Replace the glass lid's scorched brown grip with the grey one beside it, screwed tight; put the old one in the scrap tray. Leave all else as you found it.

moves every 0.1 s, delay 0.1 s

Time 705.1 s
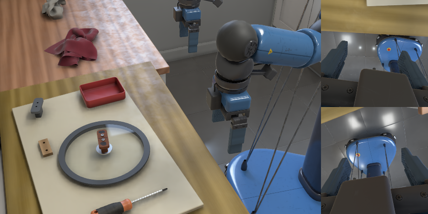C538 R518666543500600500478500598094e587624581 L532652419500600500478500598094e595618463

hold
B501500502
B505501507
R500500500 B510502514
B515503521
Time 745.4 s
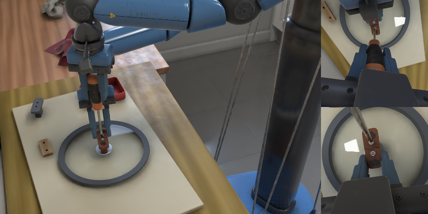C538 R457686455513581443403500478026e520624524 L458647448500600501599500486029e538588452

L501501500
L502503500
L502504500
L501503500500496501500
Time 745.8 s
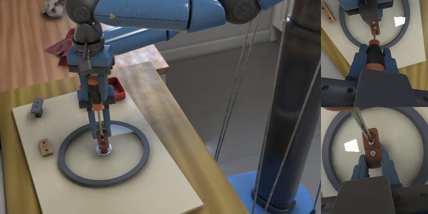C538 R457686455513581443403500478026e520624524 L458648448500600501599500486029e538588452

L501502500500478500500
L501502500500459500500
L501502500500450500500
L500502500500448500500
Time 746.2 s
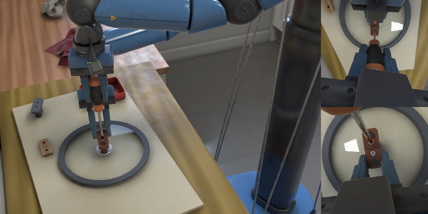C538 R457686455513581443403499478026e520624524 L458648448500600501598500518029e538589451

L500502500500448500500
L501502500500448501500
L501502500500448501500
L500502500500448500500
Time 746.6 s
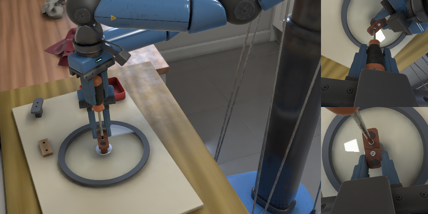C538 R457686455513581443403499478026e520624524 L459648448500600501557500582029e539589451

L500502500500447500500
L500502500499447501500
L501502500499448501500
L501502499500448501500
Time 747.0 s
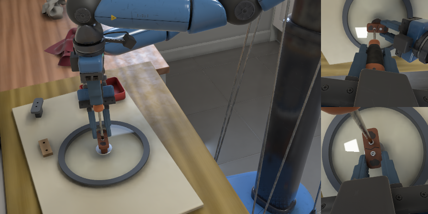C538 R457686455513581443403499478026e520624524 L458648448500600500482500598029e538589452

L500502499500448500500
L500502499500448500500
L501502500499447500500
L501502500499447500500
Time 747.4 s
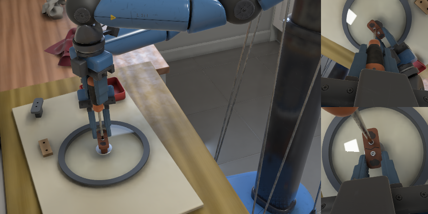C538 R457686455513581443402499478026e520624524 L458648448500600500418500558029e538588452

L501502499499448500500
L501502499499448500500
L501502499499448500500
L501502499499448500500
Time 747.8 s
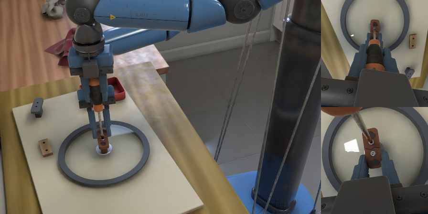C538 R457686455513581443402499478026e520624524 L458648448501600500401501483029e538588452

L502502499499447500500
L502502500499447500500
L502502500499448500500
L501501500500452500500
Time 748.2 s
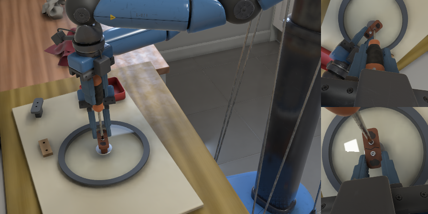C538 R457686455513581443402499478026e520624524 L458648448500600500443500418029e538588452

L501497499500470500500
L501494500500492500500
L501494500500519500500
L501497501500541500500
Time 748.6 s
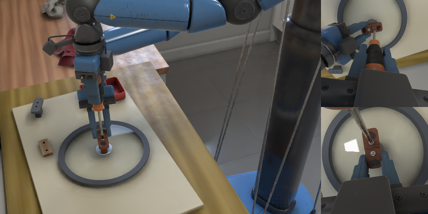C538 R457686455513581443403500478026e520624524 L458647448500600500484500401029e538589451

L501498500500550500500
L501499500500551500500
L500499500500551500500
L500499501500552501500
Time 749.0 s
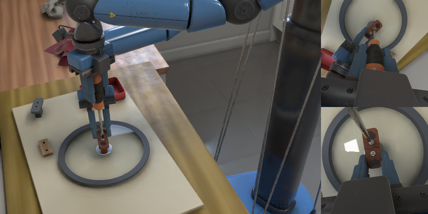C538 R457686455513581443403500478026e520624524 L459647448501600500424501434029e538588452

L501499501500552501500
L501499500500551500500
L500498500500551500500
L500498500500552500500
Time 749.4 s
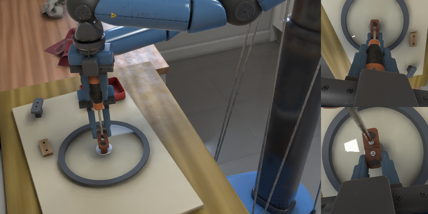C538 R457686455513581443403500478026e520624524 L458647448500600500400500507029e539589452

L501499500500552500500
L501499500500551500500
L501499500500551500500
L501499501500552501500
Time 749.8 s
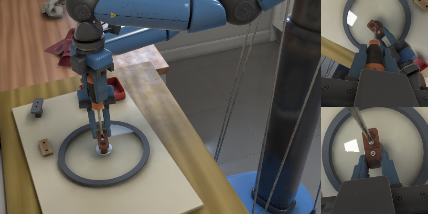C538 R457686455513581443403500478026e520624524 L458647448500600500434500575029e539589452

L500499501500552501500
L501499501499552500500
L501499500499551500500
L501499500500551500500
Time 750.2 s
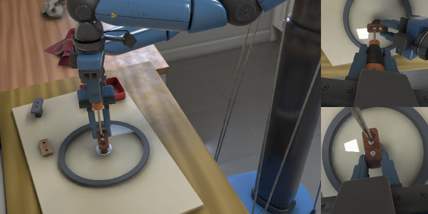C538 R457686455513581443403500478026e520624524 L458647448499600500507500600029e539589452

L500499500500552500500
L500499501500552500500
L501499501500552500500
L501498500500552500500
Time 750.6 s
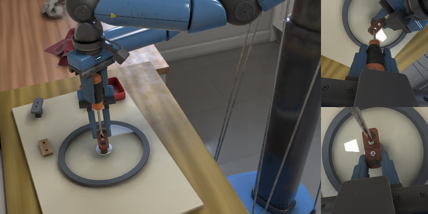C538 R457686455513581443403500478026e520624524 L458647448500600501576500566029e539589452

L501499500500551500500
L501499500500548500500
L501499501500530501500
hold
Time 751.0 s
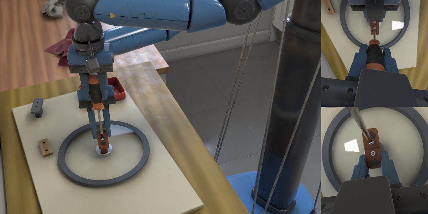C538 R457686455513581443403500478026e520624524 L458647448500600501600500495029e538588451

L501499500500501500500
hold
hold
L501501500
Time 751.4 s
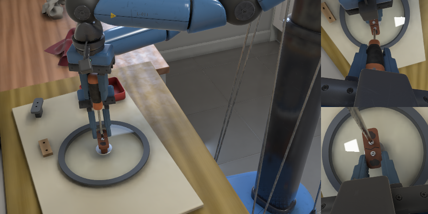C538 R457686455513581443403500478026e520624524 L458647448500600501599500486029e538589451

L501503500
L501504500
L501504500500497500500
L501502500500479500500
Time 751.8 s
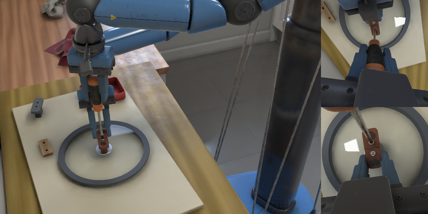C538 R457686455513581443403500478026e520624524 L458648448500600501599500486029e538589451

L501501500500459501500
L501501500500450501500
L500501500500448500500
L500501500500447500500
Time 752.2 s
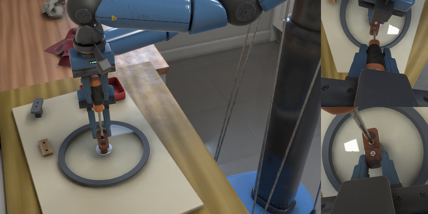C538 R457686455513581443403499478026e520624524 L459648448500600501593500536029e539589451

L500501500500448500500
L500501500499448501500
L500501500499448501500
L500501500500448501500
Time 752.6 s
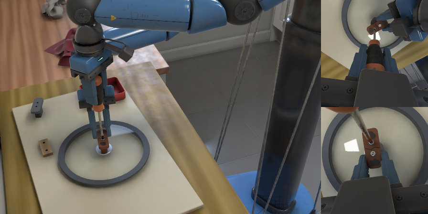C538 R457686455513581443403499478026e520624524 L458648448500600501540500591029e538589451

L500501499500448501500
L500501499499448501500
L500501499499448501500
L500501499499447501500
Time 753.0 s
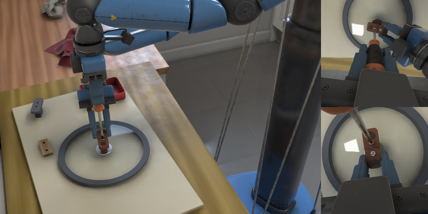C538 R457686455513581443403499478026e520624524 L458648448500600500464500593029e539589452

L501501499499447501500
L501501499499448500500
L501501499499448500500
L501501499499448500500
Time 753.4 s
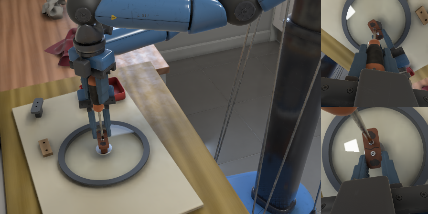C538 R457686455513581443403499478026e520624524 L458648448500600500409500541029e538589452

L501501499499448500500
L501501499499448500500
L501501499499448500500
L501501500499448500500
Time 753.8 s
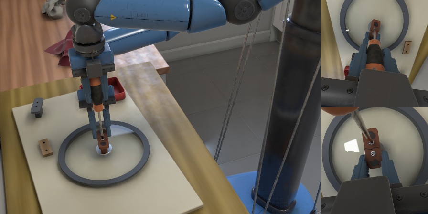C538 R457686455513581443403499478026e520624524 L458648448500600500407500464029e538588452

L501501500499448500500
L501501500499449500500
L501501500500452500500
L501497500500470500500
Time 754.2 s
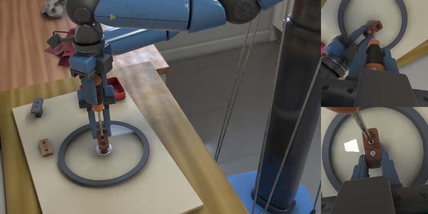C538 R457686455513581443403499478026e520624524 L458648448500600500460500409029e538588452

L502494500500493500500
L501494500500520500500
L501497500500541500500
L500498500500550500500
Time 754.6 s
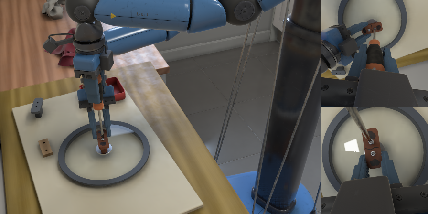C538 R457686455513581443403500478026e520624524 L459647448501600500472501404029e538589451

L500498500500552500500
L500498501500551500500
L501499501500551500500
L501499500500552501500
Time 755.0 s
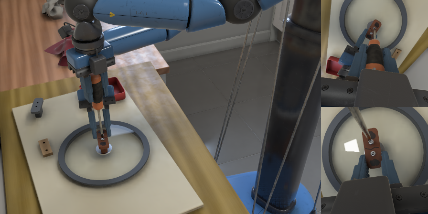C538 R457686455513581443403500478026e520624524 L458647448501600500413501451029e538588452

L501499500500552501500
L501499500500551500500
L501499500500551500500
L500499500500552500500
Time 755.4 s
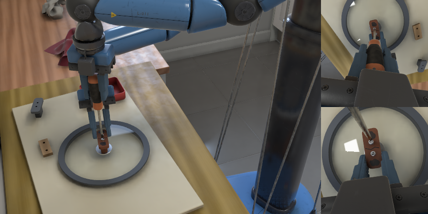C538 R457686455513581443403500478026e520624524 L458647448500600500404500527029e539589452

L500499500500552500500
L500498501500551500500
L501499501500551500500
L501499501500552501500
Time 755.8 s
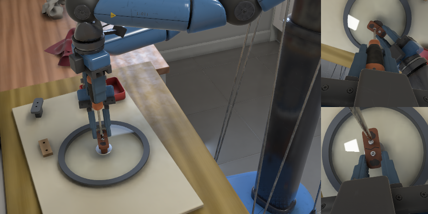C538 R457686455513581443403500478026e520624524 L458647448500600500450500587029e538589452

L501499500500552501500
L501499500499552500500
L501499500499552500500
L501499501500551500500
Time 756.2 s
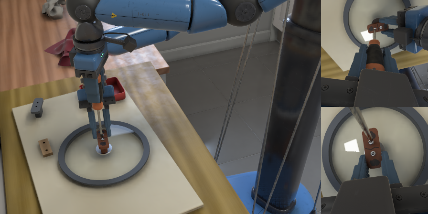C538 R457686455513581443403500478026e520624524 L458647448499600500527500596029e539589452

L501499500500551500500
L500499500500552500500
L500499500500552500500
L501498501500551500500
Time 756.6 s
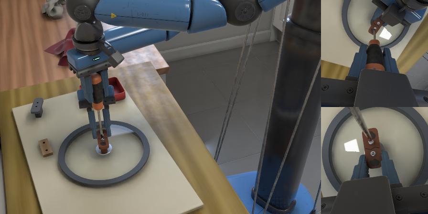C538 R457686455513581443403500478026e520624524 L458647448500600501587500549029e539589451

L501499501500548500500
L501499500500530501500
L501499500
L501499500500502500500
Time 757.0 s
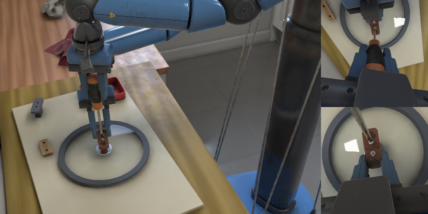C538 R457686455513581443403500478026e520624524 L458647448500600501599500487029e538589451

hold
hold
L501501501
L502503501
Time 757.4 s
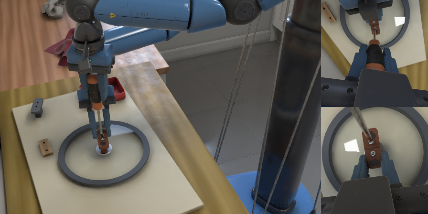C538 R457686455513581443403500478026e520624524 L458647448500600501599500485029e538589451

L502504501
L501504500500496500500
L500502500500478500500
L501501500500459500500
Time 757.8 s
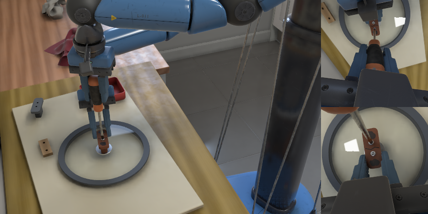C538 R457686455513581443403500478026e520624524 L458648448500600501599500487029e538589451

L501501500500450500500
L501501500500448500500
L501501500500448500500
L501501500500448500500
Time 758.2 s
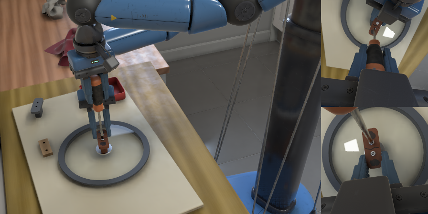C538 R457686455513581443403500478026e520624524 L458648448500600501585500553029e539589451

L501501500500448500500
L501501500500447500500
L501501500500447500500
L500501500500448500500
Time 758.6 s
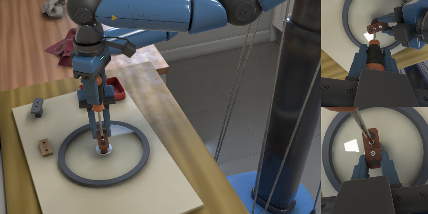C538 R457686455513581443403499478026e520624524 L458648448500600501522500598029e539589451

L500501500499448500500
L501501500499448500500
L501501499499448501500
L501501499500448501500
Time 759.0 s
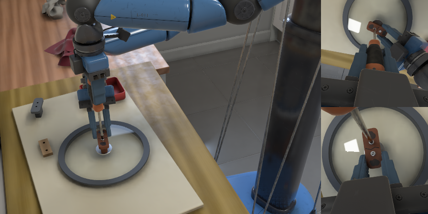C538 R457686455513581443403499478026e520624524 L458648448500600500446500584029e538589452

L501501499500448500500
L501501499499448500500
L501501500499448500500
L501501500499448500500
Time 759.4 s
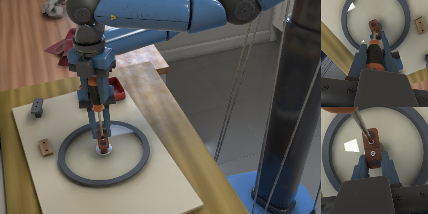C538 R457686455513581443403499478026e520624524 L458648448500600500402500521029e538589452

L501501499499448500500
L501501499499449500500
L501501499499449500500
L501501500499448500500
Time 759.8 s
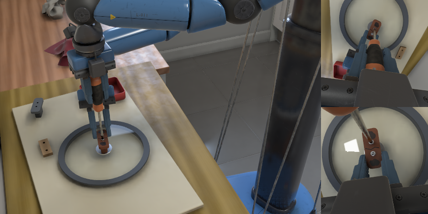C538 R457686455513581443403499478026e520624524 L458648448501600500416500446029e538588452

L501501500499448500500
L502500500500452500500
L502497499500470500500
L501493500500493500500
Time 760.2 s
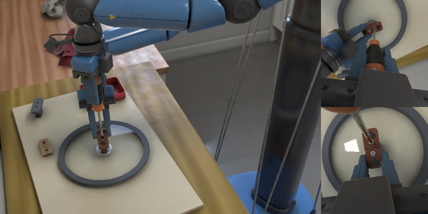C538 R457686455513581443403499478026e520624524 L458648448501600500477500403029e538588452

L501493500499520500500
L501497500499541500500
L501499501500550500500
L500498500500552500500
